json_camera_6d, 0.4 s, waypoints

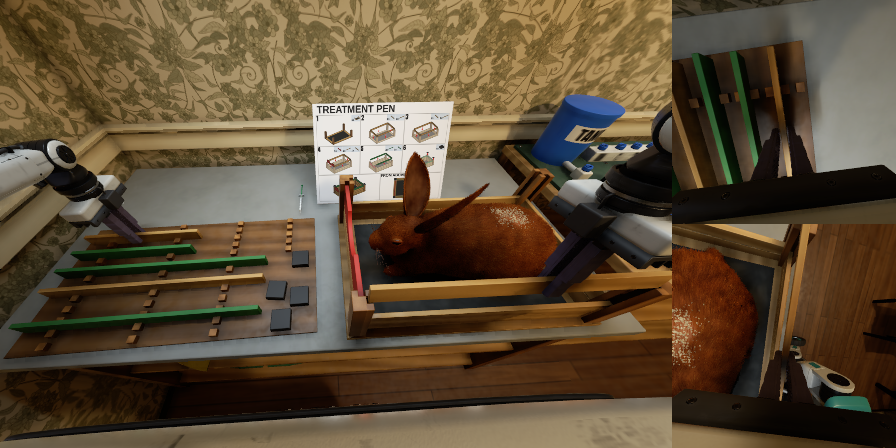R 360 103 378, 0 78 62, 6 62 -78, 9. L -562 34 634, 0 63 77, -8 -77 63, 15. Base. Head -3 50. Camera 1340, 0 -64 -76
{"right": {"position": [0.360, 0.103, 0.378], "rotation": [0.998, -0.037, 0.045, 0.059, 0.622, -0.781], "gripper": 0.009}, "left": {"position": [-0.562, 0.034, 0.634], "rotation": [-0.997, 0.060, -0.053, -0.080, -0.772, 0.631], "gripper": 0.015}, "base": [0.000, 0.000, 0.000], "head": [-0.053, 0.871]}

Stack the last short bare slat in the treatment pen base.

{"right": {"position": [0.358, 0.107, 0.380], "rotation": [0.999, -0.038, 0.034, 0.051, 0.711, -0.701], "gripper": 0.000}, "left": {"position": [-0.562, 0.033, 0.634], "rotation": [-0.997, 0.059, -0.054, -0.080, -0.768, 0.636], "gripper": 0.015}, "base": [-0.001, 0.000, 0.000], "head": [-0.051, 0.869]}
